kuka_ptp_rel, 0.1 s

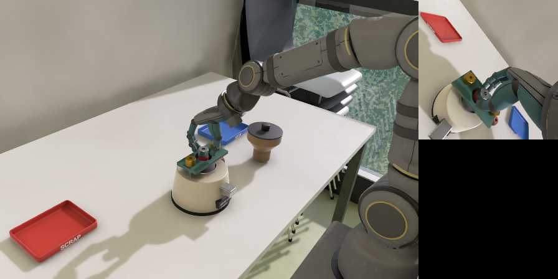R joints 9 -1 2 123 21 24 -31, 468 -8 879, -1 0 -100, 99 13 -1, 30, tips 13 18 105, 21 60 105, 5 60 106. Torso joints 422. Base. Camera 27 594 1334, 50 -71 -50, -79 -61 6

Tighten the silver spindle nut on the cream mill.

PTP_REL {A1 1.53, A2 2.67, A3 -0.74, A4 -3.14, A5 4.53, A6 7.20, A7 -13.25}
GRIP(29.8)
